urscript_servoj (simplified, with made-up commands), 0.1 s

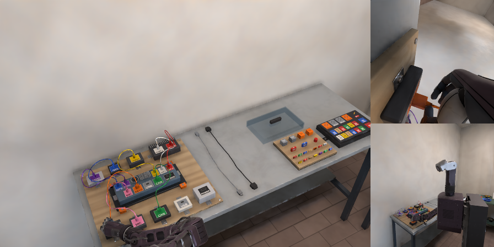R joints 10 61 -49 93 -74 -27 68, 510 -333 65, 80 -46 -39, 55 82 17, 7, tips 15 25 90, 15 52 91, 6 36 62, -8 34 55, -18 33 50. Torso joints 771. Base. Camera -316 41 1311, 52 -55 -65, -76 -65 -6
servoj([0.1780, 1.0586, -0.8571, 1.6222, -1.2989, -0.4712, 1.1930])
rq_move(234)
set_thumb([0.015, 0.025, 0.090])
set_index([0.015, 0.052, 0.091])
set_middle([0.006, 0.036, 0.062])
set_ring([-0.008, 0.034, 0.055])
set_little([-0.018, 0.033, 0.050])
set_torso([0.771])
set_base([0.000, 0.000, 0.0000])

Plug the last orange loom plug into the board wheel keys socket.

servoj([0.1359, 1.1173, -0.8568, 1.7497, -1.1839, -0.5314, 1.0821])
set_thumb([0.015, 0.025, 0.091])
set_middle([0.006, 0.037, 0.062])
set_ring([-0.008, 0.033, 0.055])
